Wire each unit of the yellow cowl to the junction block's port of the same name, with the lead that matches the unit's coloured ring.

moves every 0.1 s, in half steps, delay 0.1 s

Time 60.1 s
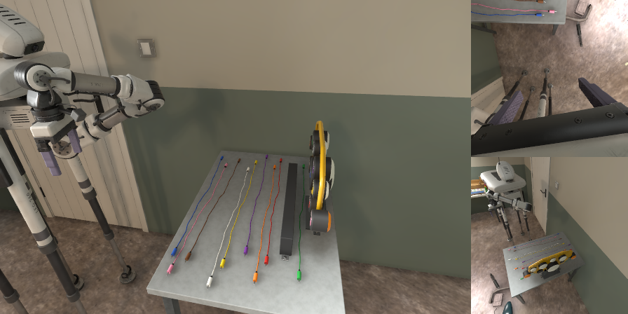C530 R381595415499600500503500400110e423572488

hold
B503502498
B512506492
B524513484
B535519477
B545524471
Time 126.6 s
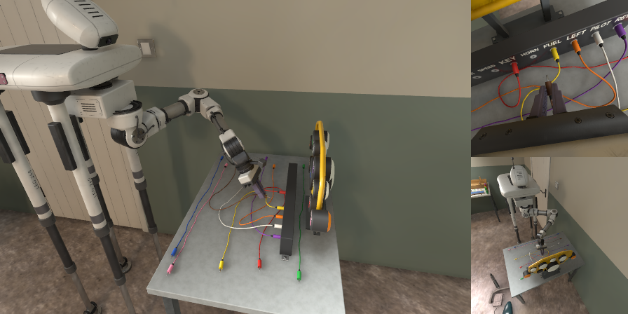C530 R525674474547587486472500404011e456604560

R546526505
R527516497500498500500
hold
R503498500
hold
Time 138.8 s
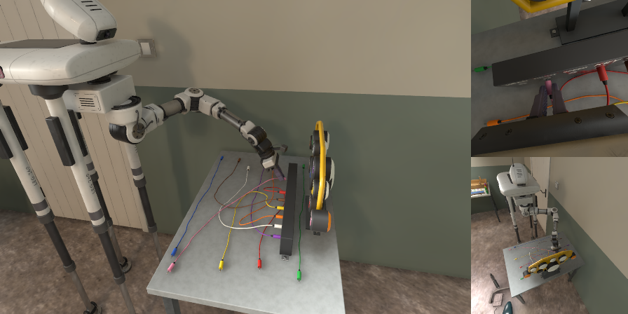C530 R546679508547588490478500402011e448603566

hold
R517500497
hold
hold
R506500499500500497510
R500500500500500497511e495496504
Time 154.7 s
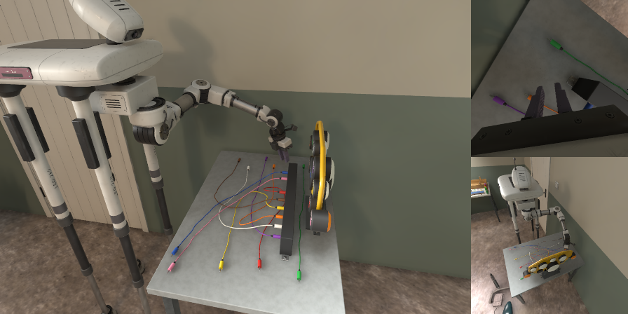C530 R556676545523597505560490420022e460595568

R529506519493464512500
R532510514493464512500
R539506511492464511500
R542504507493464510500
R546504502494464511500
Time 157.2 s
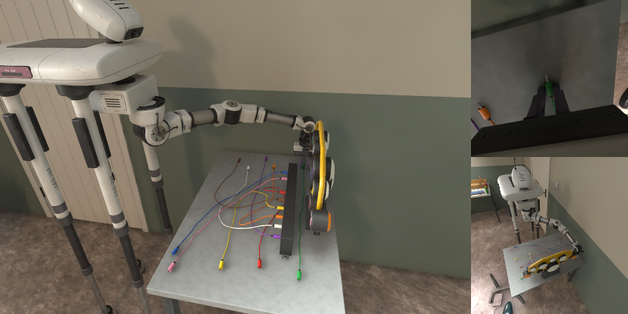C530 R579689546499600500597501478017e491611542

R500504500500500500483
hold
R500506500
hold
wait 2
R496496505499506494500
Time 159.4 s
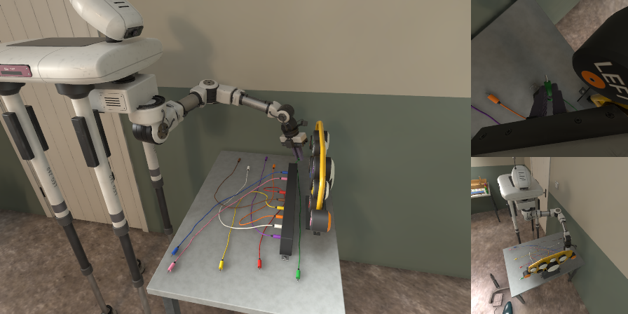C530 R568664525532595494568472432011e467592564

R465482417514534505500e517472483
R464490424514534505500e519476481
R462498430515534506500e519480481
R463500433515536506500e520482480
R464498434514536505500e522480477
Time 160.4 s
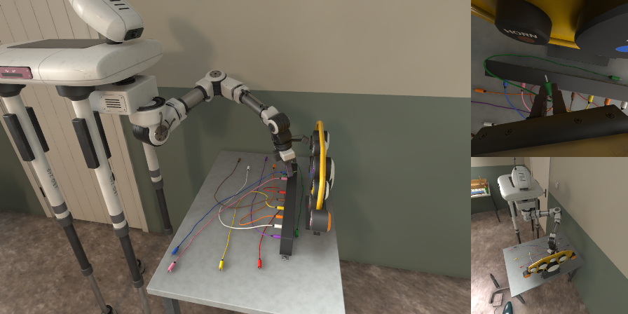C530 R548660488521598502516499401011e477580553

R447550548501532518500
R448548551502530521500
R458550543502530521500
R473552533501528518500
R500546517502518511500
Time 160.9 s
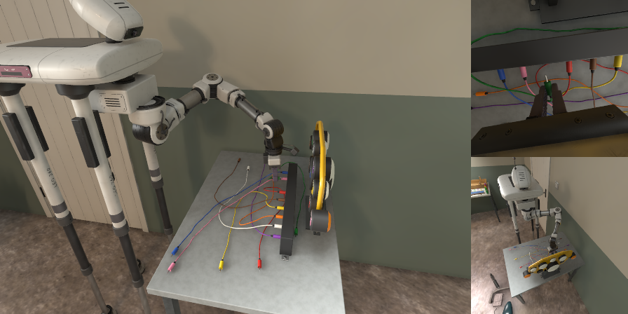C530 R536672498505600500486501401011e472586559

R523536502501508506500e526520485
R524520498
R511508498
R503500500
R503498500500500500500
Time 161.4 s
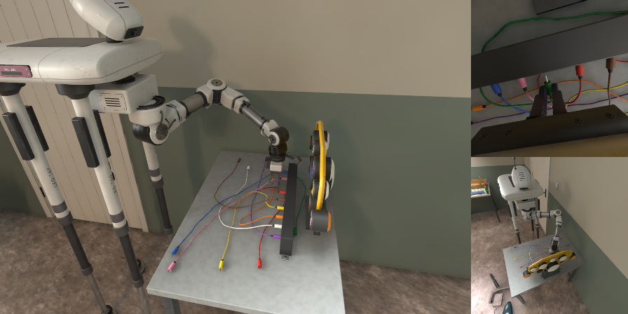C530 R538680500499600500478500403011e475591557

hold
R500500500
hold
hold
hold
R486474502
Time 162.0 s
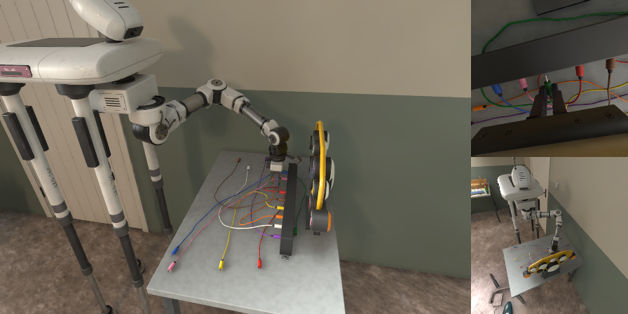C530 R538680500499600500478500403011e475591557

R475446504500500497500
R473416503498500489500e453448520
R481400496496500482500e445440521
R495392486493500472500e441442519
R507390480492500467500e443458520
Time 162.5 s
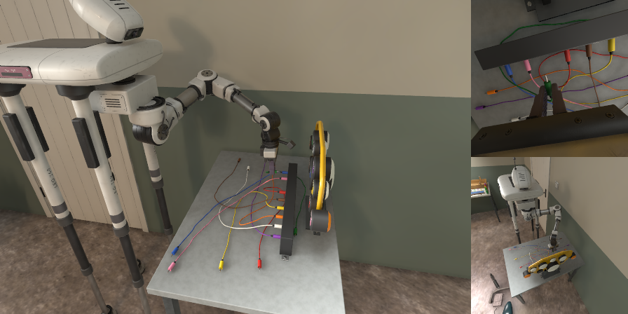C530 R533661499509600498478501403011e467582561

R512392477492500464500e448492524
R513390475491502461500e453500523
R512390467490502463500e461490516
R511388458489504464500e471478506
R508394449489506467500e481478499
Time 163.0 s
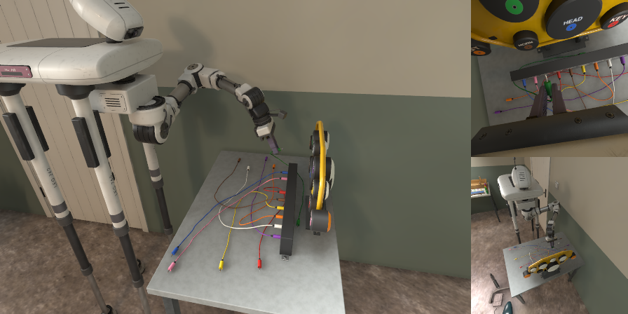C530 R536632492541591490477500403011e454576566

R507396440490510470500e494486495
R504402434491512476500e518512496
R504404428489512477500e530514493
R503406425488512479500e531496485
R500408423491512478500e528478479
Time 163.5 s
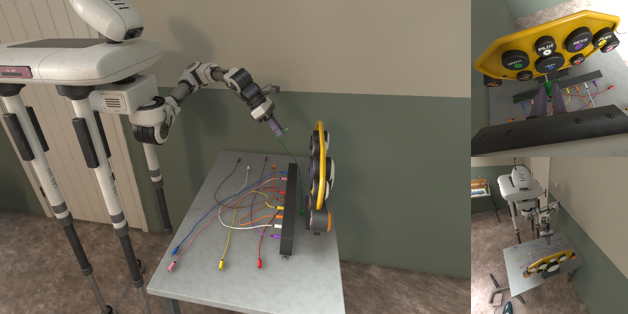C530 R538606475560577478468498405011e455574565

R498408422491512478500e528474476
R498408422490514480500e542492474
R500406423490514480500e553506472
R500406426488512479500e548496468
R500406423489512477500e542484464
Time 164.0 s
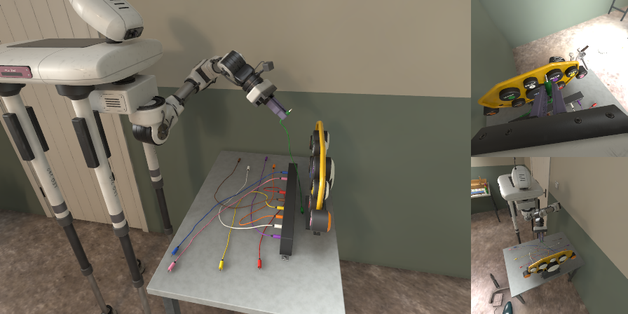C530 R537581455569563464456497410011e465571558

R497406423491514478500e554496458
R497408423491514478500e555496453
R500408423490512480500e556498447
R499408420488512479500e557496440
R499412417488512479500e552492436
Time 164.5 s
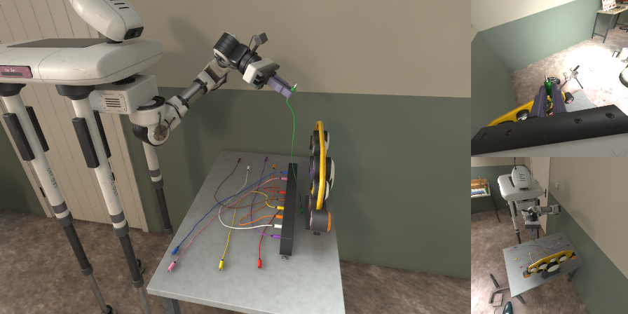C530 R537555432575543450445498417011e481568543

R503418415490512480500e555498429
R501426414490512483500e554500423
R504438414492510484500e556508417
R505446416491508486500e546502422
R506454415490508487500e533496425
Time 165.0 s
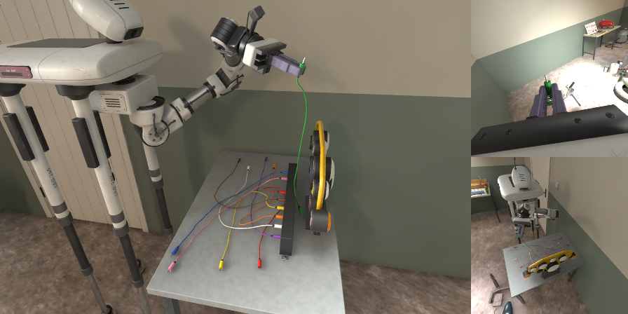C530 R537537412575529440437500422011e492567527

R507458413491508488500e535504416
R507462413491508488500e531506414
R507464410490506490500e522500419
R504468414492506491500e523508415
R499480424495506494500e520514423
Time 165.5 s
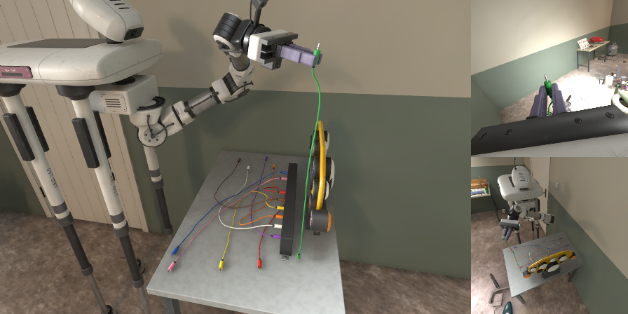C530 R539527389573517433432500426011e500567506

R491516468500500500500
R483550517505494506500
R477564545510492510500
R476566549510494513500
R475566547510494513500e496512542
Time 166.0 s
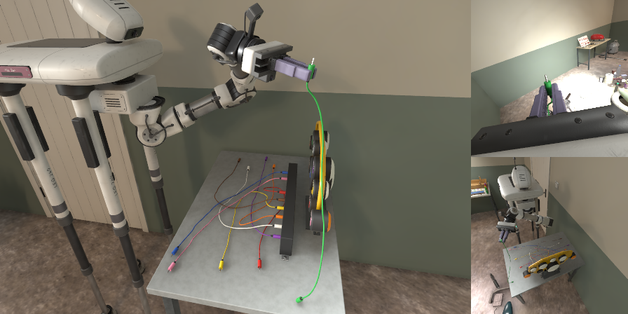C530 R535535387574521436434500425011e503572500

R475566547510492513500e493508542
R473564547510492513500
R470564550509492514500
R462572554511490516500
R455580561513488517500e490508540
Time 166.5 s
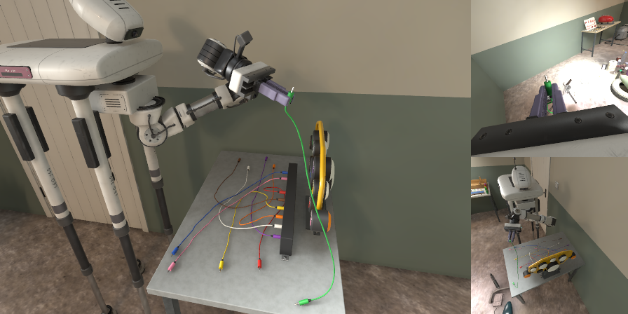C530 R527555402575536444440500420011e502577512

R447580565513488520500e484502545
R443580567512488521500e479494549
R440582568512486521500e481498543
R440582568512486521500e485504536
R442582569513486522500e485508536
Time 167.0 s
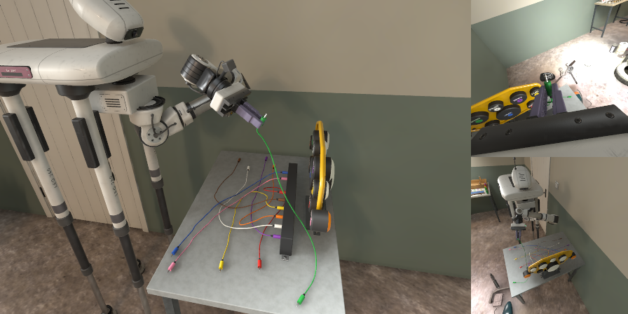C530 R513574418573552456449499414011e498577522

R443582570513486522500e469490552
R454586573513488522500e466496557
R467590575514488525500e470516557
R488594573511488528500e460520567
R508596573511490528500e455530571
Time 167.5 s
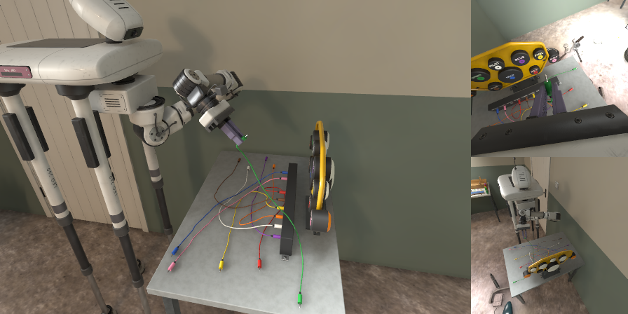C530 R502596438565570472460501408011e492579536

R526588572511490528500
R539586569510492530500
R550584564509494529500
R548576560507494525500
R530548540506496515500
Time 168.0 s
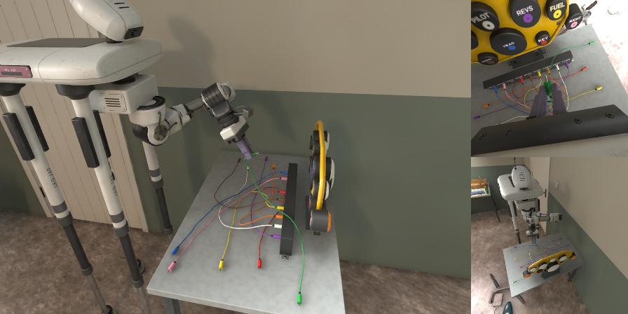C530 R511619455546587483466499406011e483593551

R511516516504498505500
R500500500
R500498497e497492500
Re497492500
hold
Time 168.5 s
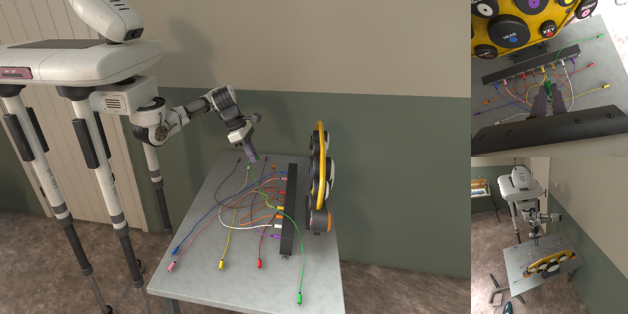C530 R513624459542589485468500405011e480597554

hold
R517536527503498510500
R534570555506496519500
R540586570507494525500
R535584571508494523500e468542526
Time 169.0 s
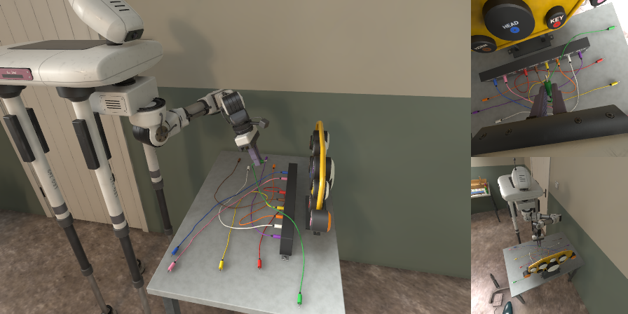C530 R518633466534593488470499405011e477601557

R529584571507496520500e465536524
R525586573507496520500e466536522
R524586575507494520500e470534517
R522588574507494520500e475534514
R522584574507496520500e480528510
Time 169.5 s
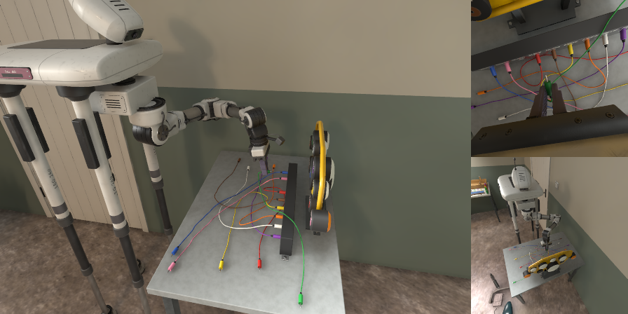C530 R526657486513599496475499403011e468614563

R524584572507496520500e486528505
R532580561505496516500e500524497
R538574546505496514500
R543556522
R542536504
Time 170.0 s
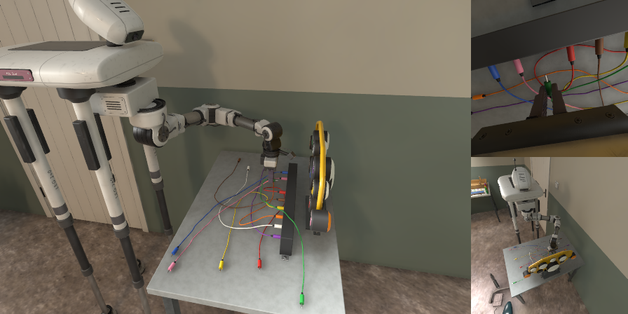C530 R535677500499600500477500403011e469620562

R527520497500500500500
R511508498
R503500500
hold
hold
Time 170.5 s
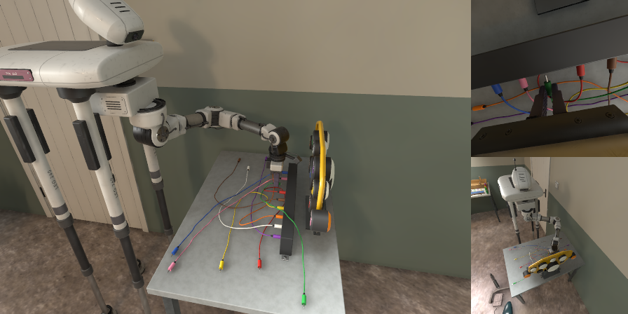C530 R538680500499600500477500403011e471622560

hold
hold
hold
hold
hold
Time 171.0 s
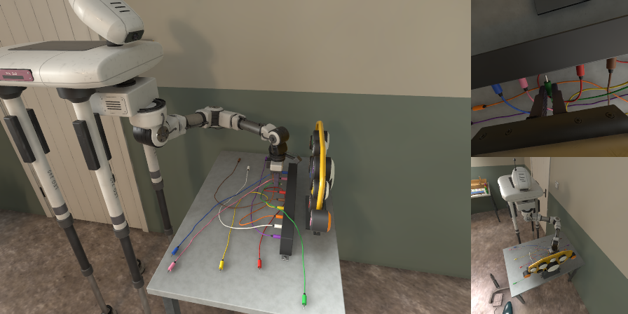C530 R538680500499600500477500403011e471622560

hold
R503498492
R505498486502500501500
R508498486
R510500490
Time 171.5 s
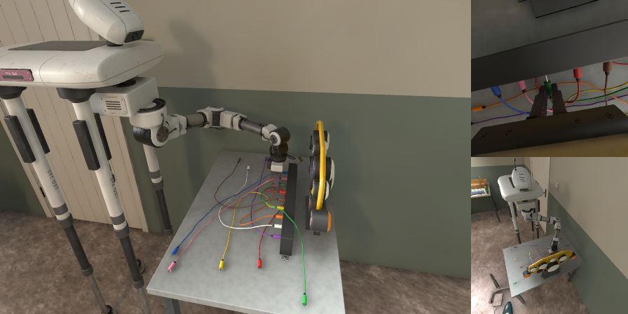C530 R539679497499600501477501403011e473621558

R514500495
R518500496
R521500495
R524498495
R524500495
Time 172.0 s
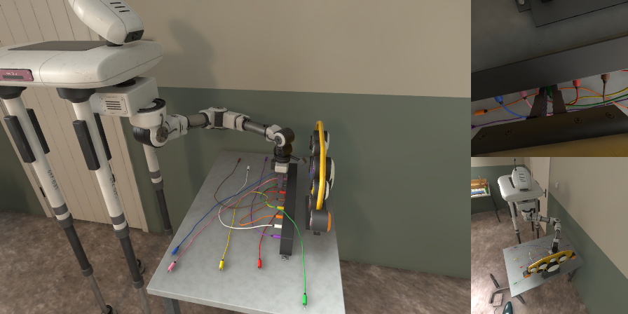C530 R543679496498600501477501403011e476622556

R521500495
R520500497e505492496
hold
hold
R512500497
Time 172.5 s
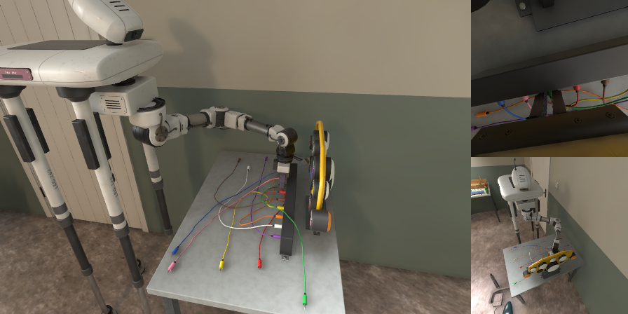C530 R544679496497600501477501403011e478620555

R511500498499500494510
R506500499499500494507
R500500500498500496511
hold
hold
hold
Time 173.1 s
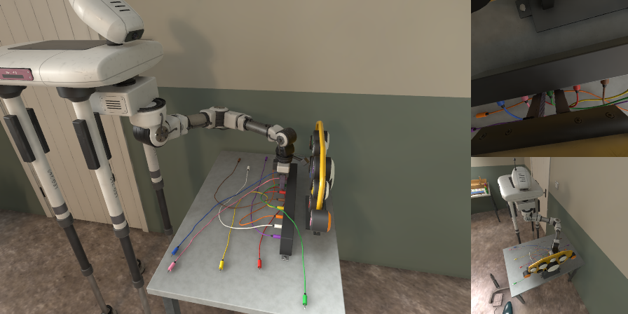C530 R544679496498600501477500403018e477621556

hold
hold
R497498500
R490484503
R485470504
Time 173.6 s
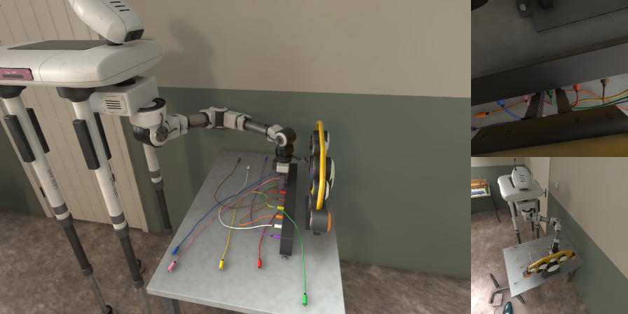C530 R543678496499600500477500403022e476620556

R482464504
R483468503
R489480502
hold
hold
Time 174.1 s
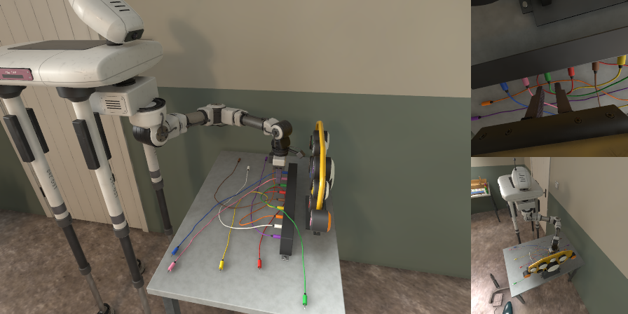C530 R540672497499600500477500403022e474618558

hold
R503500500
R506500499 B498500500
R510500497 B495500500
R514500498 B492500500
R520500497 B490500500
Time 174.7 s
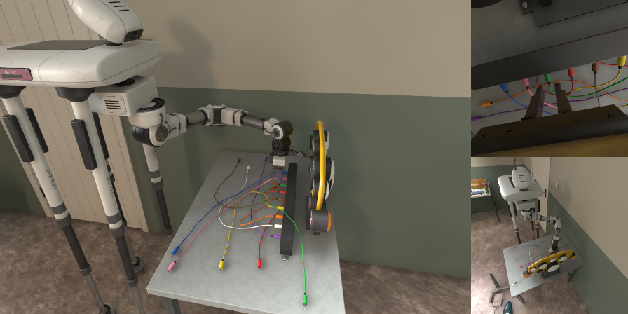C530 R540672497498600501477500403022e474618558

R524500495 B488500500
R528500493e518490486 B487500500
R529498494 B485500500
R529500494 B484500500
R529500494 B484500500
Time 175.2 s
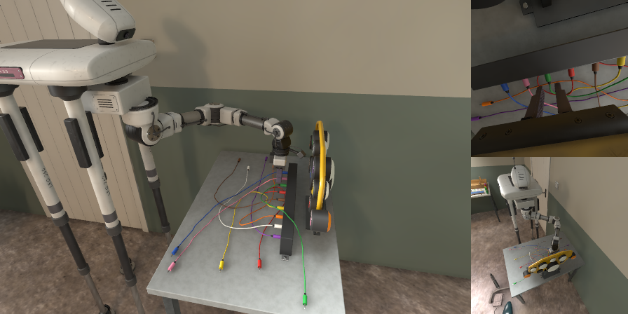C530 R540672497498600500477500403022e472617555

R530500493 B485500500
R530500493 B485500500
R529500494 B486500500
R525500496 B487500500
R521500495 B489500500
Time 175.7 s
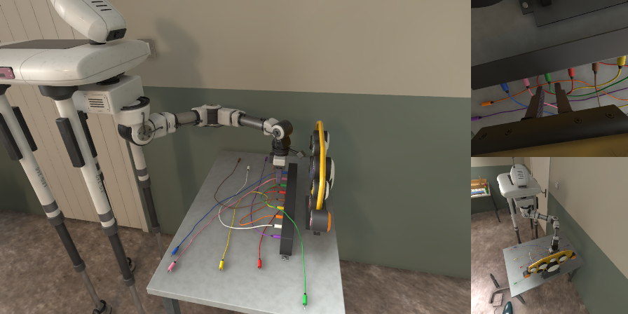C530 R540672497498600500477500403022e469616552

R518502496 B491500500
R514500498 B493500500
R508500499 B495500500
hold
hold
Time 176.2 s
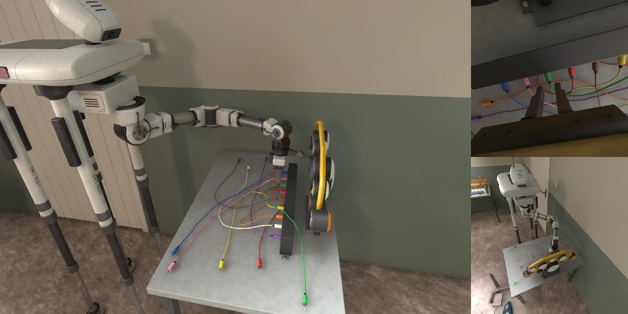C530 R540672497499600500477500403022e468616551

hold
R479500482497512498500
R454500461492524497500
R436500448489532494500
R432500444489534494500e473516523
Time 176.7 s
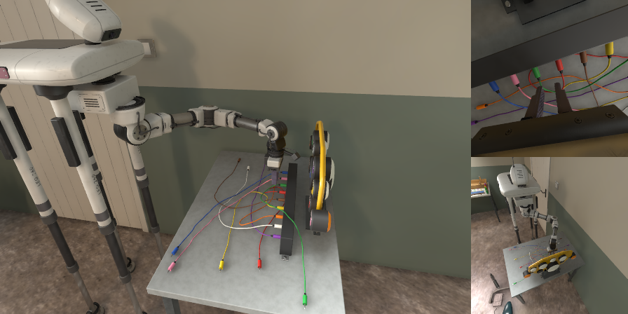C530 R532672491501600496464497407022e464619554

R428500442489536494500e476514519
R427500441489538494500e478518516
R426502438486538495500e480522513
R428502439488536496500
R427502441489536494500
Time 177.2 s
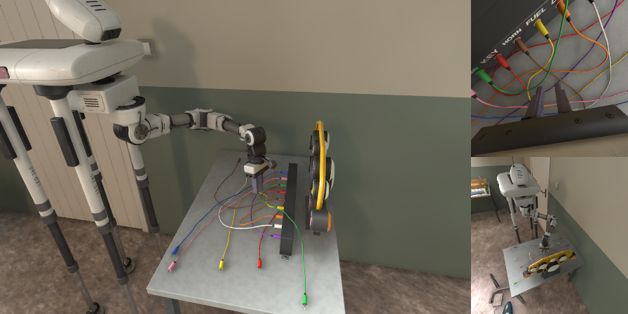C530 R515672477503599486437491423022e460623557

R427502441489538494500
R427504441486538495500
R427504441486536495500e494520498
R427504441489536494500
R427504441489538494500
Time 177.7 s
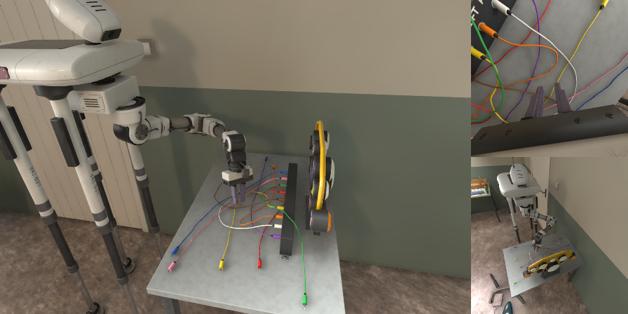C530 R495673462501597475415488449022e457629558

R427504441489538494500
R425506440488536496500
R425506440486536495500
R424506441488538493500e510520480
R426508442489538494500e515514476
